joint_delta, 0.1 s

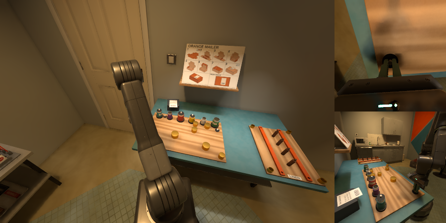R joints -23 56 94 0 29 39, 511 125 787, 0 0 -100, -28 -96 0, 10. Torso joints 489. Base. Camera -83 -2 1540, 76 -3 -65, -4 -100 0

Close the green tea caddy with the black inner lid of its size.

R502495501500505498490 B500500500
